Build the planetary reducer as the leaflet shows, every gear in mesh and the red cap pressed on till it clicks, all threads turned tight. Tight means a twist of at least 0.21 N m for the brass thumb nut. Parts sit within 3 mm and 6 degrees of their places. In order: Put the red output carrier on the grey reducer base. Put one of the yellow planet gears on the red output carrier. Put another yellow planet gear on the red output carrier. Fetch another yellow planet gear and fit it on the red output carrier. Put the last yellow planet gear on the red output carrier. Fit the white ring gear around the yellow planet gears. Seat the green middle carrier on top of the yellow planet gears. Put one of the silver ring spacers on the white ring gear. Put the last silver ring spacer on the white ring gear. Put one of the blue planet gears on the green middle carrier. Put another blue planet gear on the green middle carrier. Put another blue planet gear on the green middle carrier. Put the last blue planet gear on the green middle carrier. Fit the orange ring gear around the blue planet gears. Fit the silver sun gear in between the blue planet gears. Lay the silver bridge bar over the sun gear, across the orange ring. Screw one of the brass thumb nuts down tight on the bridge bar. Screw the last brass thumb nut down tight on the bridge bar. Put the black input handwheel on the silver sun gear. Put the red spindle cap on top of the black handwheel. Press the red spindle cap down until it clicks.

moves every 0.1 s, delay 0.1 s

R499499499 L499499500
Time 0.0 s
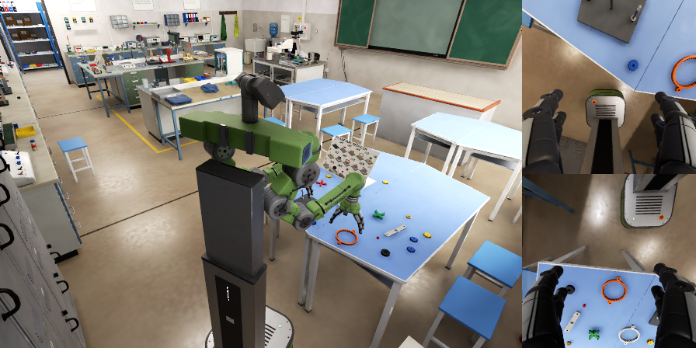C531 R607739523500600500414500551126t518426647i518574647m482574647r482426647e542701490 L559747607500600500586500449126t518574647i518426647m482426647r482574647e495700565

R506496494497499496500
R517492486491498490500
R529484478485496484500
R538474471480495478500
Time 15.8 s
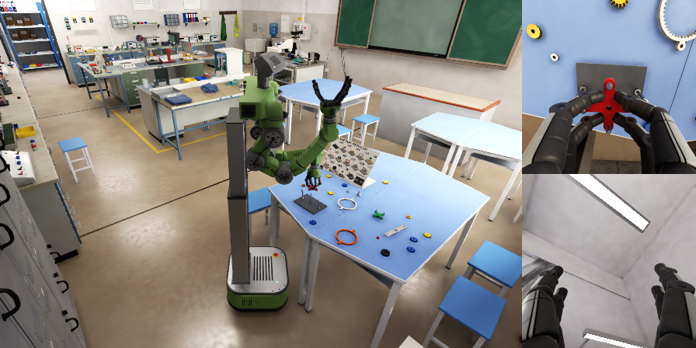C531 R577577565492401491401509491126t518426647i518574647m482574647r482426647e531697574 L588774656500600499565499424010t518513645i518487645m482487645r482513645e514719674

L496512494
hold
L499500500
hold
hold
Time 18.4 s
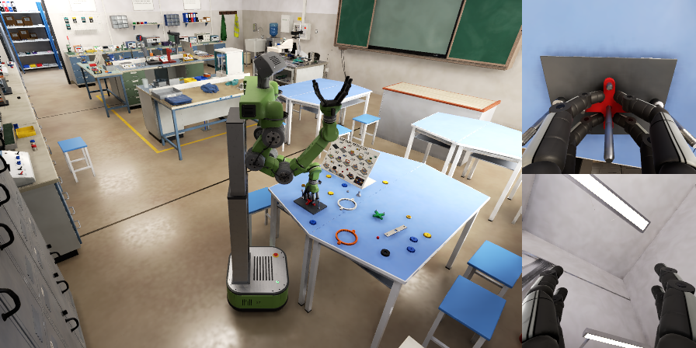C531 R577577565492401491401509491126t518426647i518574647m482574647r482426647e531697574 L587801654498600497563499423010t518513645i518487645m482487645r482513645e515723674

hold
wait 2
Lt500489496i500516494m500516493r500484493
Lt500496499i500506498m500506498r500494498
Lt500501500i500499500m500499500r500501500
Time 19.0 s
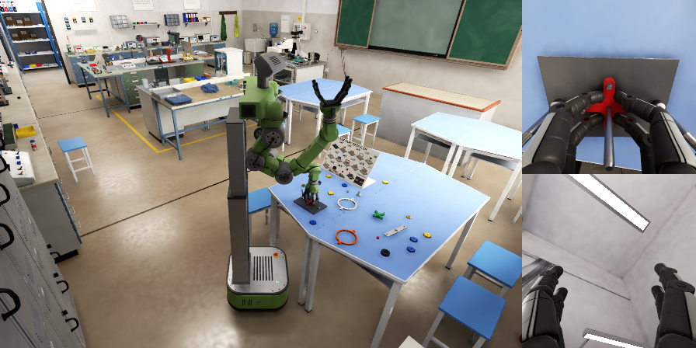C531 R577577565492401491401509491126t518426647i518574647m482574647r482426647e531697574 L587802654499600497563499423011t518513646i518486645m482486645r482513645e515723674

Lt500501500i500499500m500499500r500501500
Lt500502500i500499500m500499500r500502500
Lt500503500i500498500m500499500r500502500
Lt500505500i500495501m500496500r500505500
Lt500507500i500493501m500494500r500505500
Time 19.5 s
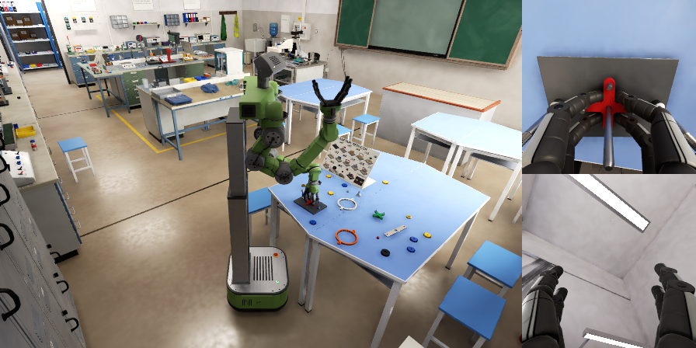C531 R577577565492401491401509491126t518426647i518574647m482574647r482426647e531697574 L587802654499600497563498422014t518515645i518485645m482484646r482515646e515723674

Lt500508502i500492502m500494501r500505501
Lt500506501i500491502
Lt500504501i500491502m500497501
Li500492502r500501500
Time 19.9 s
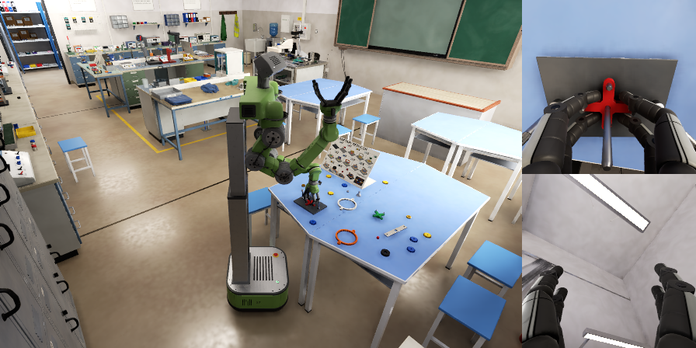C531 R577577565492401491401509491126t518426647i518574647m482574647r482426647e531697574 L588801654499600497563498422026t518522646i518480645m482478646r482521646e515723674

Lt500500501i500496502
Lt500497500i500502500m500504499r500496499
Lt500493498i500509498m500511497r500490497
Lt500491497i500512497m500514496r500487496
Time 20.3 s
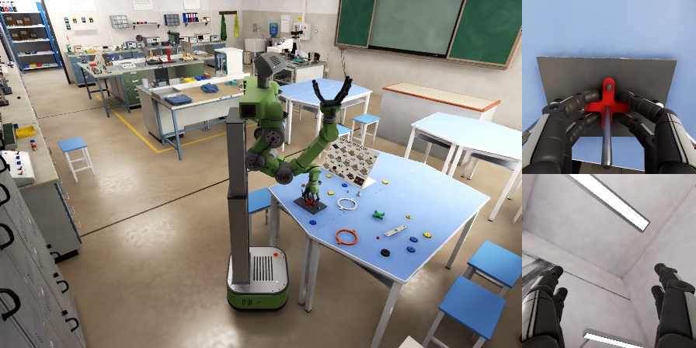C531 R577577565492401491401509491126t518426647i518574647m482574647r482426647e531697574 L588801654499600497563498422028t518523647i518479646m482479646r482520646e515723674

L498496501t500498498i500505498m500504498r500497498
L499489500t500510501i500490501m500489501r500512501
L500481499t500517502i500481502m500481502r500519502
L499477500t500514502i500482502m500482502r500518502
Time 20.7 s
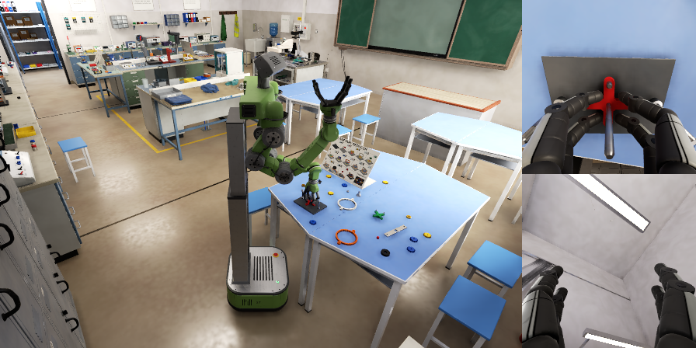C531 R577577565492401492401509491126t518426647i518574647m482574647r482426647e531697574 L587799654499600497563498423027t518524645i518480645m482480645r482520645e514723674

L499475500
L499475500
L499475500
L500475501
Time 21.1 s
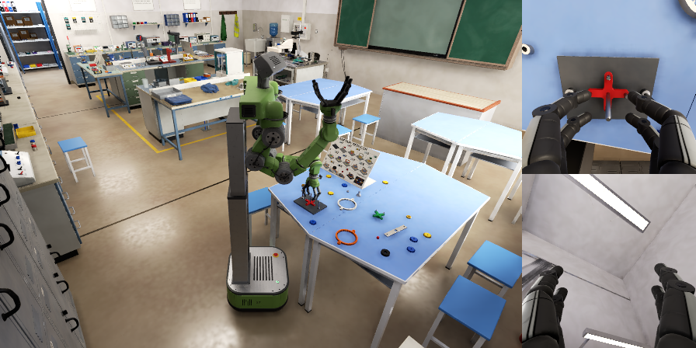C531 R577577565492401491401509491126t518426647i518574647m482574647r482426647e531697574 L587788654499600497563498423052t518534647i518466646m482466646r482534646e513722675

L500474501
L502474502500499500500
L509474511501497500500
L517477522501494500500
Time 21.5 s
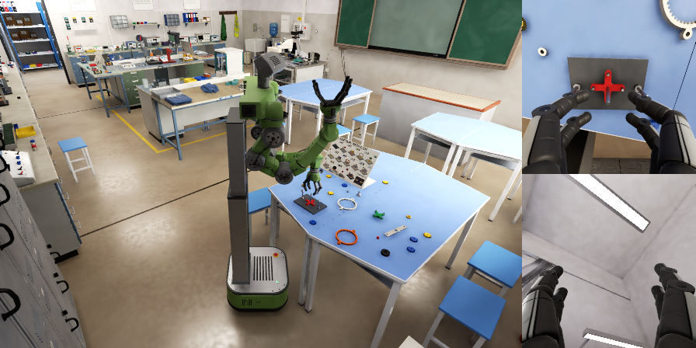C531 R577577565492401491401509491126t518426647i518574647m482574647r482426647e531697574 L588778655499600497564498423052t518534647i518466646m482466646r482534646e513720675

L526485532501492500500
L533497536501491500500
L537511534502490500500
L538522529502489500500
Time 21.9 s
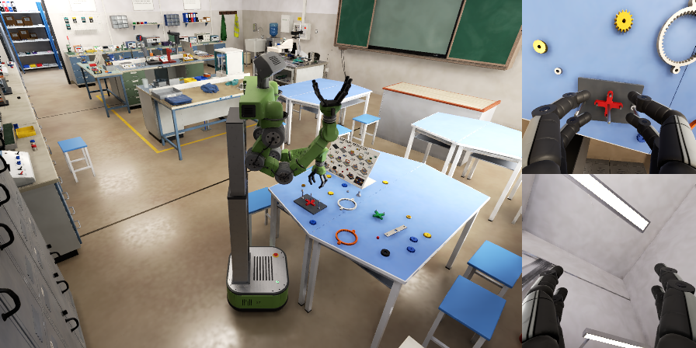C531 R577577565492401491401509491126t518426647i518574647m482574647r482426647e531697574 L600773668499600498573499431052t518534647i518466646m482466646r482534646e522719674

L538528525502490500500
L537530524502490499500
L537530523501490498500
L536529521501492498500
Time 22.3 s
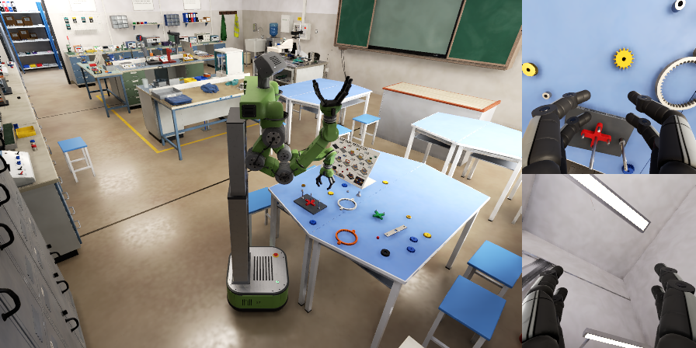C531 R577577565492401491401509491126t518426647i518574647m482574647r482426647e531697574 L616785679498600500582501443052t518534647i518466646m482466646r482534646e538718675

L530523517501494499500
L521516512500496499500
L510508505
L502502501
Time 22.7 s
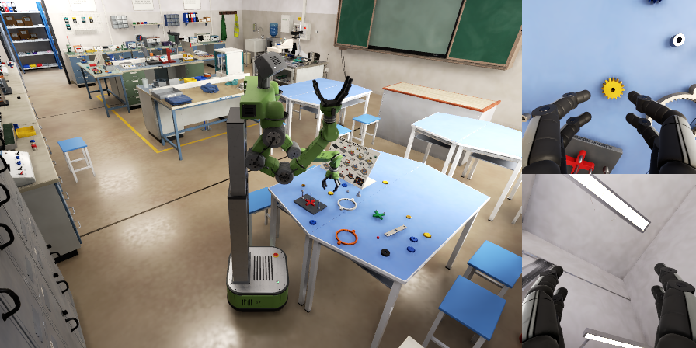C531 R577577565492401492401509491126t518426647i518574647m482574647r482426647e531697574 L628794686498600499586501450052t518534647i518466646m482466646r482534646e553715678

hold
hold
L499506496501495499500
L500513494501491499500
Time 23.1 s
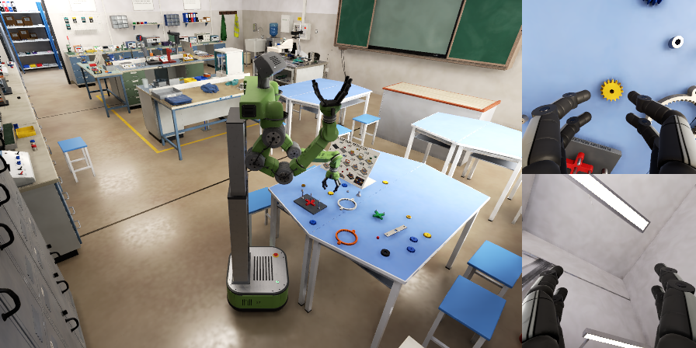C531 R577577565492401491401509491126t518426647i518574647m482574647r482426647e531697574 L628794685499600500587500450052t518534647i518466646m482466646r482534646e553715678

L500516493500489499500
L501514493500489499500
L499511496500493499500
L499508498
